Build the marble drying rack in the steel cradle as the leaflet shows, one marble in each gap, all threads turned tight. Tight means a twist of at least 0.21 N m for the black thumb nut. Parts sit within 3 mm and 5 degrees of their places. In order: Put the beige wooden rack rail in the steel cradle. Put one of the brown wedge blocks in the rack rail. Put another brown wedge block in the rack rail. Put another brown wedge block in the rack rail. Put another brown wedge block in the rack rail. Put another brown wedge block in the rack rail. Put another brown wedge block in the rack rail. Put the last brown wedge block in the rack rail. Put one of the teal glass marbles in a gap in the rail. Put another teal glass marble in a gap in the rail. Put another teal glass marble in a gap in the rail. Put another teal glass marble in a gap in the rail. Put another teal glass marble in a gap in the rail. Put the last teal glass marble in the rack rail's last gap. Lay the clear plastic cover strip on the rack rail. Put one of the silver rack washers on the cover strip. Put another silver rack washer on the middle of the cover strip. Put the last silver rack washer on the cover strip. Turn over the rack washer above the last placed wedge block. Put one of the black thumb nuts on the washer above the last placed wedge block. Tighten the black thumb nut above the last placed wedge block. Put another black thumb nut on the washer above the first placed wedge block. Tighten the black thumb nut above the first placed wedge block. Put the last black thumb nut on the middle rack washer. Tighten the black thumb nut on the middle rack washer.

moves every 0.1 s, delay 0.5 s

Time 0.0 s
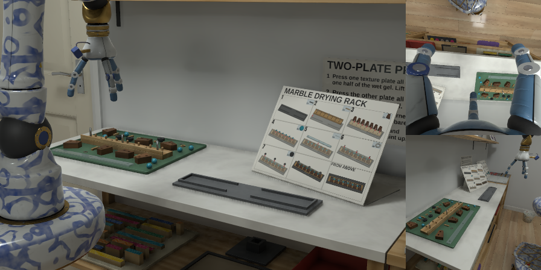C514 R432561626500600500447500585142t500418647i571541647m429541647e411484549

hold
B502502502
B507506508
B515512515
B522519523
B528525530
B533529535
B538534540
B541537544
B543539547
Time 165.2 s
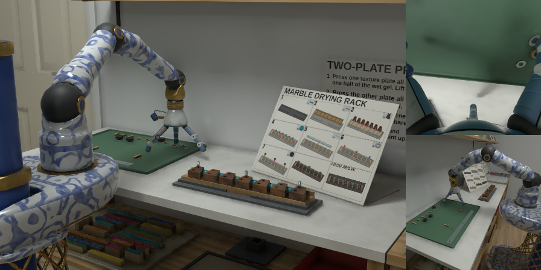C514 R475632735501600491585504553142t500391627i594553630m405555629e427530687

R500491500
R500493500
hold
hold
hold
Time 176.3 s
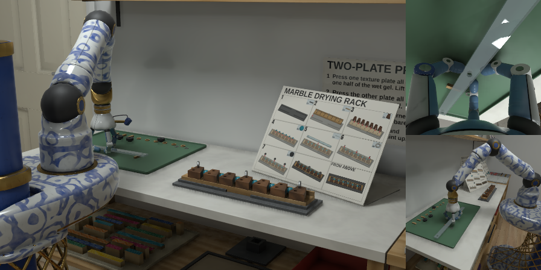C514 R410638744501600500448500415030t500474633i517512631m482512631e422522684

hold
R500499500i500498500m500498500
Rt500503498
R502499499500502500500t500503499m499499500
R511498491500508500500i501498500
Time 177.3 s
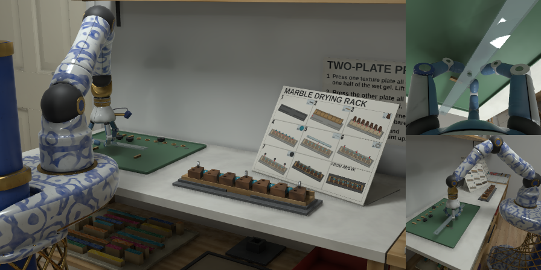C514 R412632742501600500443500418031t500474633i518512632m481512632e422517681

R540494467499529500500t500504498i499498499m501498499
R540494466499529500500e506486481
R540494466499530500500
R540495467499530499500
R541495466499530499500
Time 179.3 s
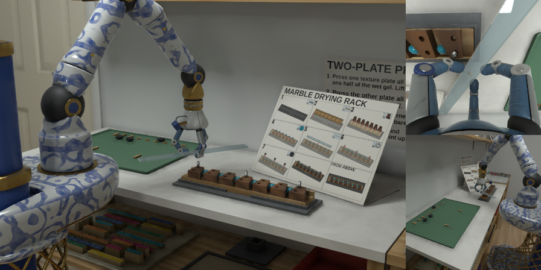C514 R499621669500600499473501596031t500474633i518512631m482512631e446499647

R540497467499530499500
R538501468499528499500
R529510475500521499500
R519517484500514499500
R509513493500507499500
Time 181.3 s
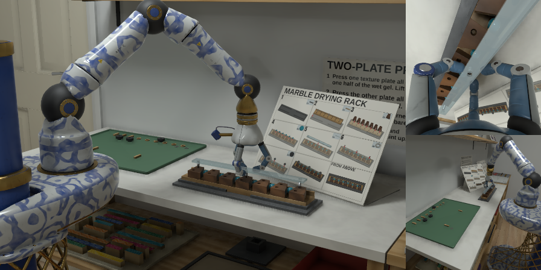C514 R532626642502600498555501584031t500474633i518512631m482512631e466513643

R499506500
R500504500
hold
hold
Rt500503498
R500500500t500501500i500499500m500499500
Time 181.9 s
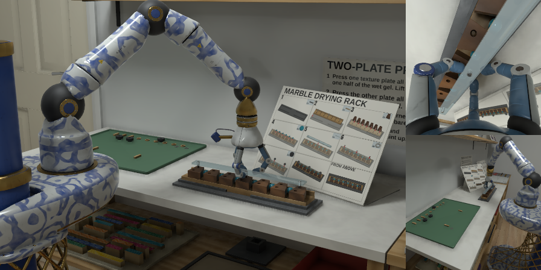C514 R531628642502600498555501584031t500474633i518512631m482512631e466514644

R500501500t500499500i501500500m499500500
Rt500499500i501501500m499501500
Rt500498500i502501500m498501500
Rt500497500i503501500m497501500
Rt500494501i507503500m494503500
Rt500494501m494502501
Ri505502501
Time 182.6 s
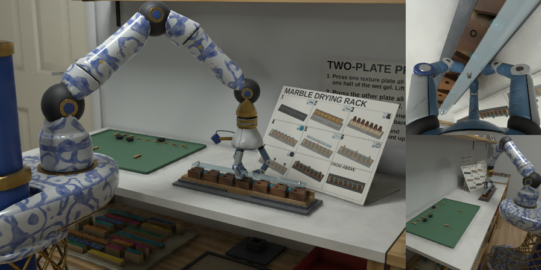C514 R532628642502600498555501584032t500473633i518513631m481513631e467515644

R500499500t500497500i503500501
R500498500
R500491500t500500499m499500500
R500483500t500502499
R500479499
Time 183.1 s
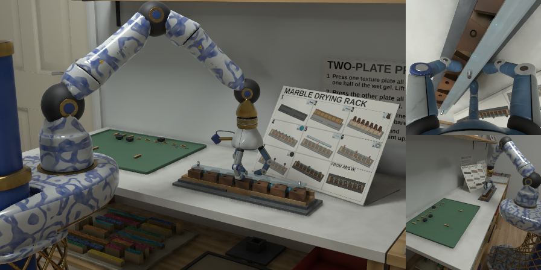C514 R532628642502600498555501584045t500468633i525516632m475515632e467515644

R500481499t500502500
R500488500
hold
hold
hold
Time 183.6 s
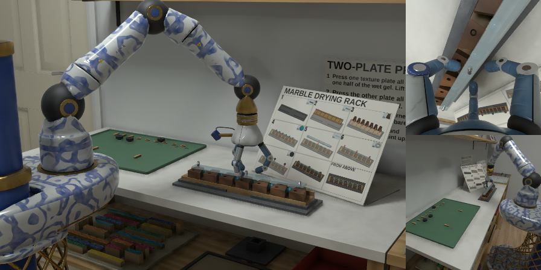C514 R532622642502600498555500584046t500468632i526515632m474515632e464511643

R510501496
R520501492e513513499
R525502489e516516498
R525501489
R526501489
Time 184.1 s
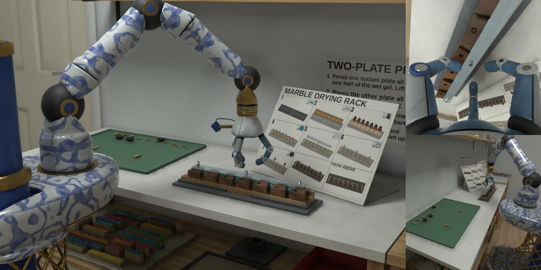C514 R532619642502600498555501584046t500469632i526515632m474515632e463510642

R526501489
R525501489
R525501489
R526501489
R525502489
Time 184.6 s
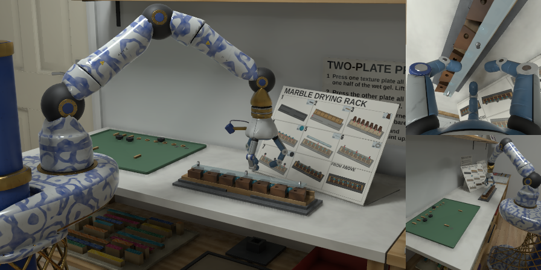C514 R544619637501600498555501584046t500469632i526515632m474515632e471518640

R517507492501501499500
R509511496
R504510498
R502508499
R500505500
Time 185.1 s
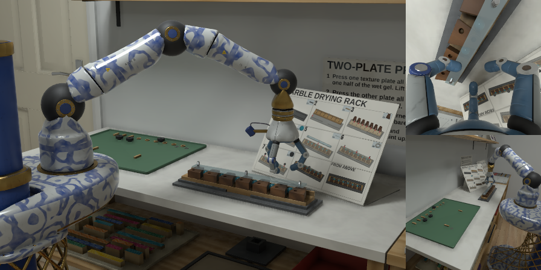C514 R559621630501600498555501584046t500469632i526515632m474515632e480530635

R499501500
hold
R499500499
R499500499
R499499499
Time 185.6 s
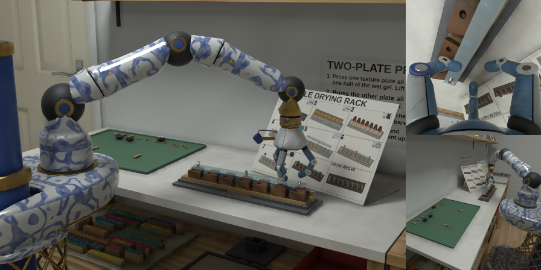C514 R560625630502600499555500583046t500469632i526515632m474515632e483534634

R499499499
R500500499
hold
hold
R500500501
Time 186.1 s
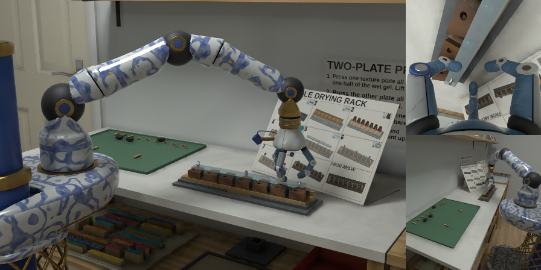C514 R560625629502600499555500583046t500469632i526515632m474515632e483533634

R501500502
hold
R501499501
R501499501
hold
R500499500
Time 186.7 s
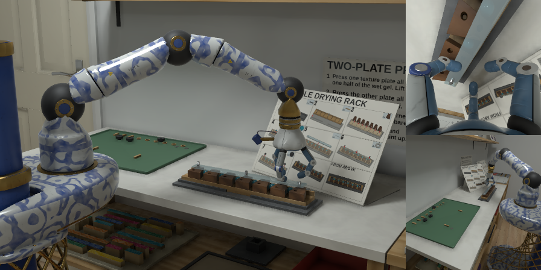C514 R560625629502600499555500583046t500469632i526515632m474515632e483533634

R499497499
R499495499
R499493500
R500490500
R500489500
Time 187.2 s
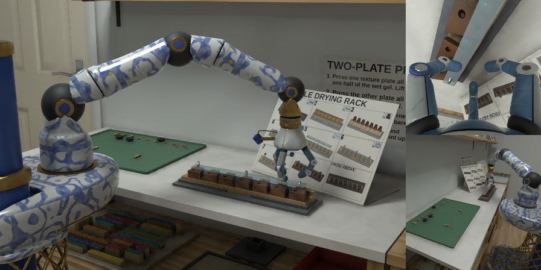C514 R560625630502600499555500583046t500469632i526515632m474515632e483534634

R500492500
hold
hold
hold
R492500505
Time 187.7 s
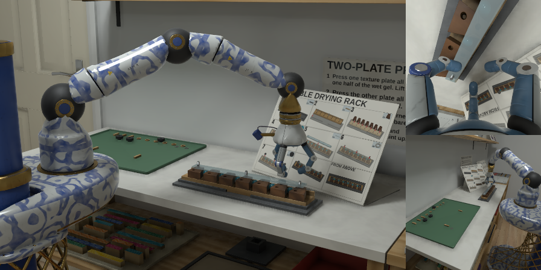C514 R560620630502600499555500583046t500469632i526515632m474515632e482532633

R484501511
R479500514
R479500514
R479500514
R479501514
R479500514e487489513
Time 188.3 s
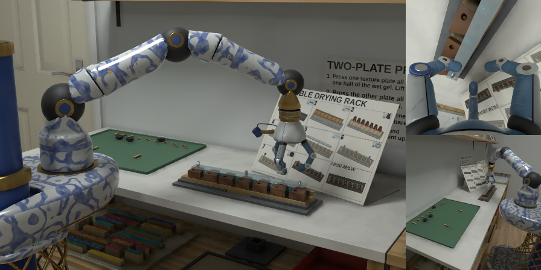C514 R558620631502600499555500583046t500469632i526515632m474515632e480528635

R479500514e487490513
R479501514e488490510
R481503512499500501500e490491507
R488507508e496497505
R496510503e501503503
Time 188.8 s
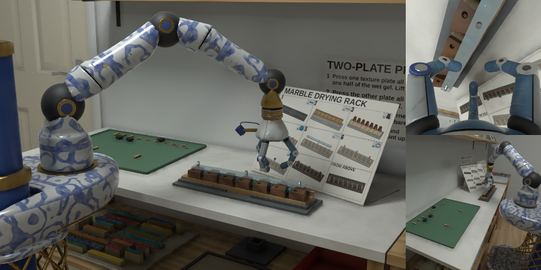C514 R545620639502600499555500583046t500469632i526515632m474515632e472520641

R499510501
R500507500
R500502500
R500496500
R500488500
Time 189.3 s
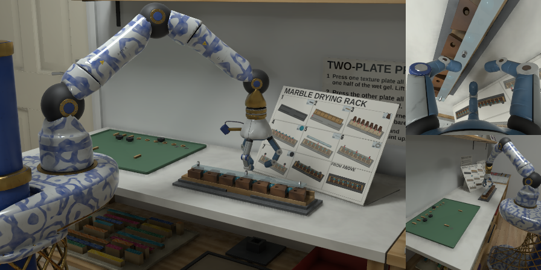C514 R538623644502600498555501583046t500469632i526515632m474515632e468517645

R500483499
R500488500
hold
hold
hold
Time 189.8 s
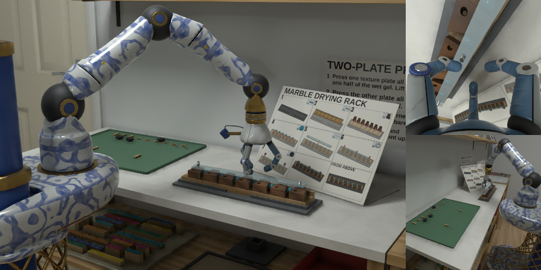C514 R538624644502600498555501583046t500469632i526515632m474515632e468517645

R508500494
R516500489
R521500486
R521500486
R521500486
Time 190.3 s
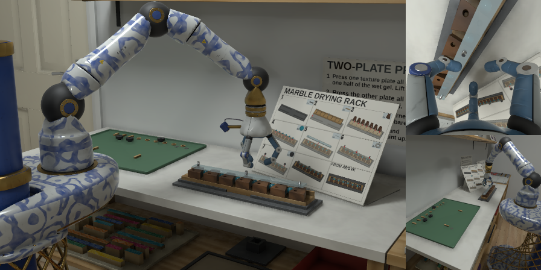C514 R538620644502600498555501583046t500469632i526515632m474515632e467515644

R521501486
R520501486
R520501486
R521501486
R519502487
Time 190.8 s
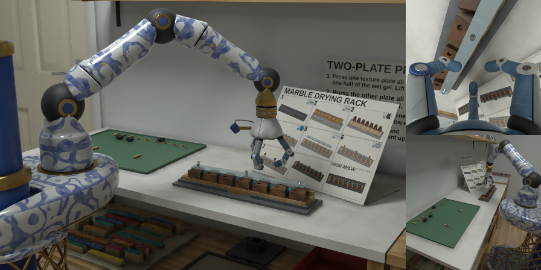C514 R548620638501600498555501583046t500469632i526515632m474515632e474522640

R512507492
R504510497
R500509500
R500507500
R500503500
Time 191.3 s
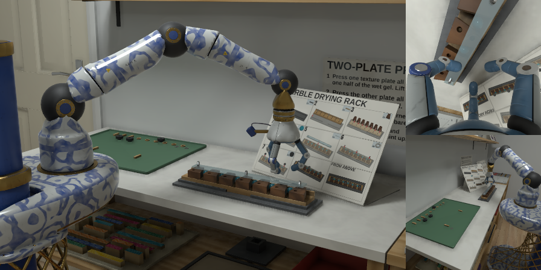C514 R558620631501600498555501583046t500469632i526515632m474515632e481531634

R500496500
R500488500
R500483500
R500488500
hold
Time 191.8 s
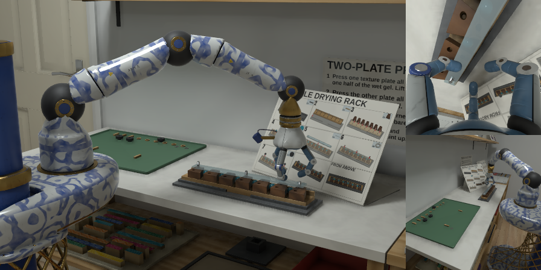C514 R560625630501600498555501583046t500469632i526515632m474515632e483534634

hold
hold
R491500506
R482501512
R478500515
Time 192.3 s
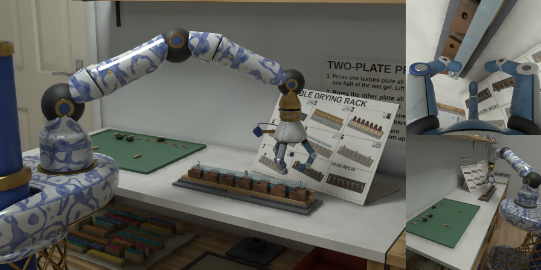C514 R560619630502600498555501583046t500469632i526515632m474515632e482531634

R478501514e486484514
R478501514e486485513
R478501515e486486511
R477501515e486487510
R478501515
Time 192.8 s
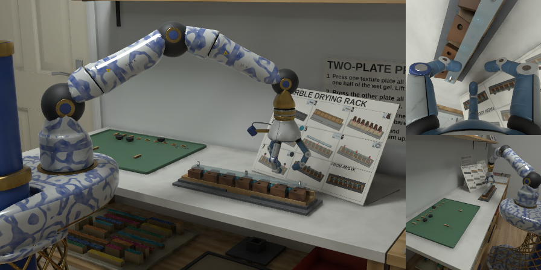C514 R553620634502600498555501583046t500469632i526515632m474515632e478526637

R480503513
R484506510
R491508506
R497509503
R500509501
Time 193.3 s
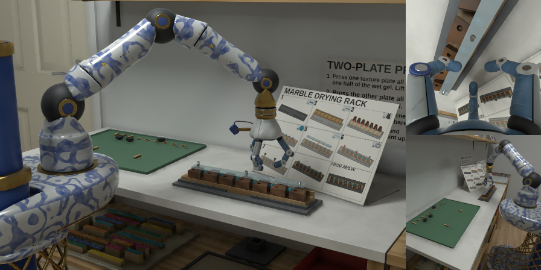C514 R541621642502600498555500583046t500469632i526515632m474515632e470518643

R500508500
R500505499
hold
hold
R501500499t500500501
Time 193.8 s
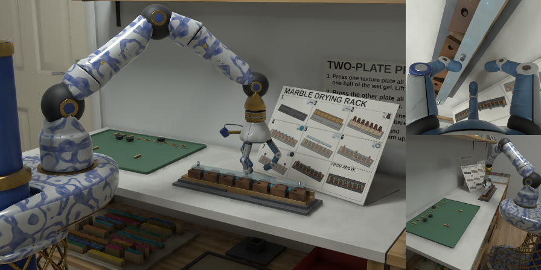C514 R538625645502600498555501583046t500469632i526515632m474515632e469517645

R502500499
hold
R501500499
R501500499t500499501
hold
R500501501
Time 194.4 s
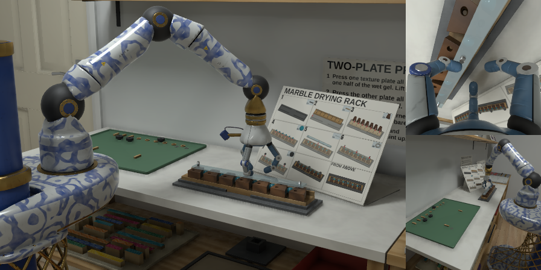C514 R538626644502600498555501583045t500470632i526515632m474515632e469518645

R499501501
R498500501
R498499501
hold
R499500501
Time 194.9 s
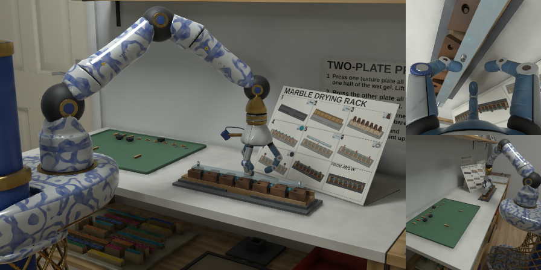C514 R538626644502600498555501583045t500469633i526515632m474515632e469518645

hold
R498500501
hold
R500499500
R501499499
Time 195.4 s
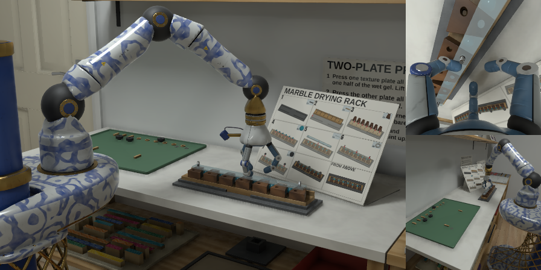C514 R538626645502600498555501583046t500469633i526515632m474515632e469518645

R502500499
R502500499
R501499499
R500497499
R500494500
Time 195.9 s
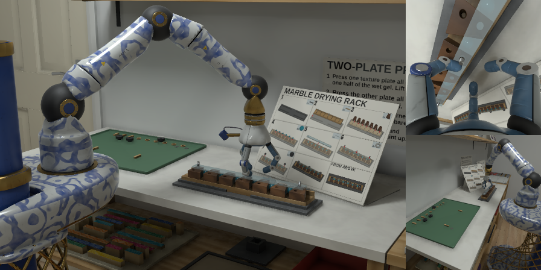C514 R537626645502600498555501583046t500469633i526515632m474515632e469518645

R500493500
R499491500
R499489500
hold
hold
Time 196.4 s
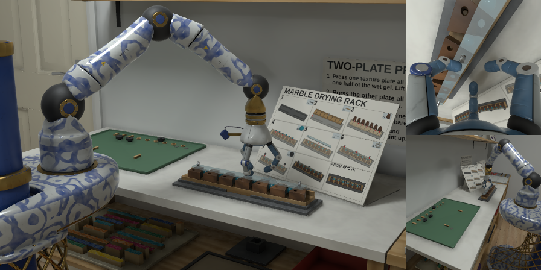C514 R538625644502600498555501583046t500469633i526515632m474515632e469517645

hold
R494499512500502500500t500504499i495497500m504497500
R486498526500504500500t500510499i491494500m509495500
R478498541500507500500i490494500m510494500
R473498550501510500500t500508500i494496500
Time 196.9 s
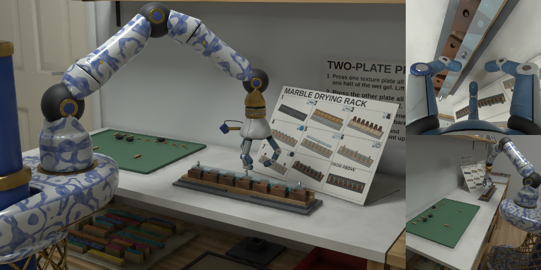C514 R538621644502600498555501583046t500469633i526515632m474515632e467516644

R471497554501510500500t500501499i498499498m502499498e476497528
R470497555500510501500t500498500i498499500m501499500e476499528
R470498556500511501500t500502500i497499500m503498500e477501526
R471498555500511501500m503498501
R470497555500510500500t500505501
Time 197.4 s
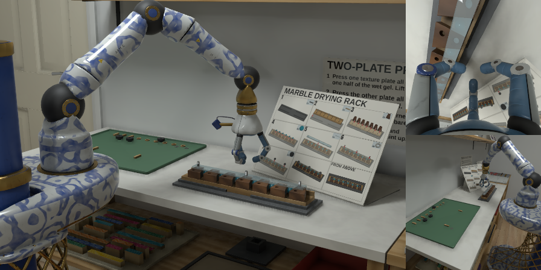C514 R529620660502600499564500577025t500479632i517510633m482510632e460513652

R470497555501510500500t500501500
R470497556501511500500t500502499i496497498m504498498
R470498556501511501500t500500499i500499500m501500500
R470498556500510501500t500502499i497498498m503499498
R471498555500510500500t500501501i502501501m498501501
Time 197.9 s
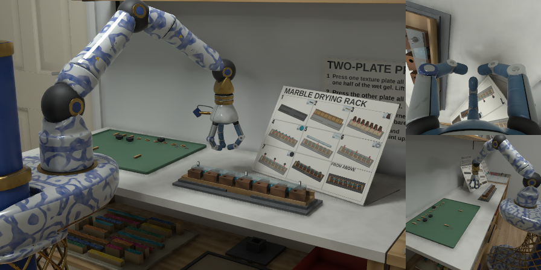C514 R511619693501600498579500562018t500482633i514509632m486508632e447514666

R471498555501511500500
R470498555501511501500
R471502555501510501500e487528522
R472507555501510500500
R473515552501510500500
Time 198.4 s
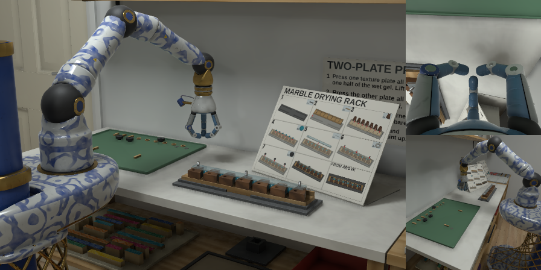C514 R495618724501600498590500545015t500483632i513507631m487507631e437520678

R476522546501509500500
R482522536501507500500
R489516524502505500500
R495508512
hold
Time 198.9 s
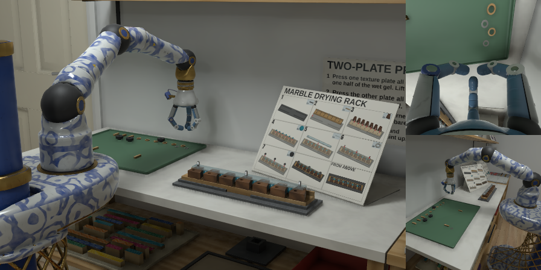C514 R480620751500600499596500528017t500483633i514508632m486508632e432537689

hold
R501500500
R501502500500500500500
R500509500
R500516500
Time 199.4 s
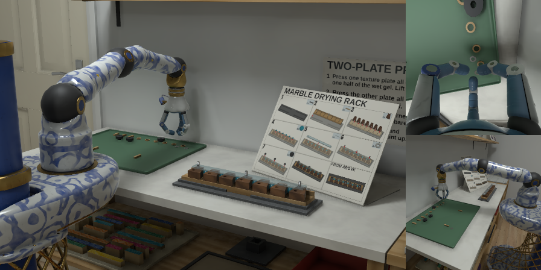C514 R474628762500600500598500521017t500483633i514508632m486508632e434551693

R499520500
R499521499
R500518500
R500514500
R500508500
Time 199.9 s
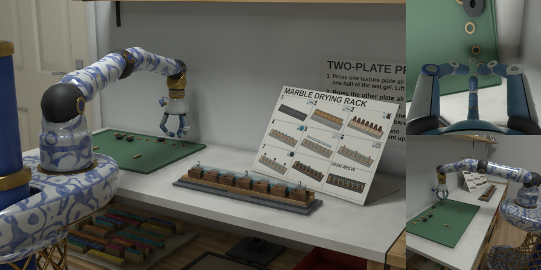C514 R474631762500600500598500521017t500483633i514508632m486508632e434553693

hold
hold
Rt500505500i496498500m504498500
hold
hold
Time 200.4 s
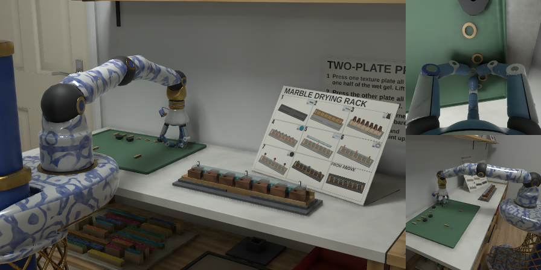C514 R474640762500600500598500521017t500484632i514508632m486508632e434557694

Rt500504500i496498500m504498500
Rt500500499i499499499m501499499
Rt500502498i496498497m504498497
R500500499t500503497i495497496m504497496
R500495499t500503498i496498497m504498497
R500491500
